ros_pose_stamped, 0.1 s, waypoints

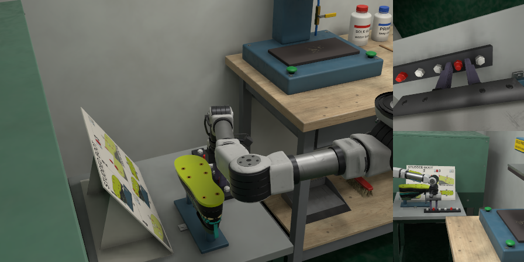R 725 -22 807, 1 0 -100, -78 62 -1, 28. Base. Camera 125 1052 1717, 46 -72 -51, -85 -52 -3
pose: {position: {x: 0.7252, y: -0.0221, z: 0.8067}, orientation: {x: -0.436, y: 0.900, z: -0.003, w: 0.004}}
gripper: {position: 0.0282}
base: {forward: 0.0000, left: 0.0000, turn_left: 0.000}

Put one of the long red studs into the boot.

pose: {position: {x: 0.7252, y: -0.0221, z: 0.8066}, orientation: {x: -0.436, y: 0.900, z: -0.003, w: 0.004}}
gripper: {position: 0.0002}
base: {forward: 0.0001, left: -0.0001, turn_left: 0.000}
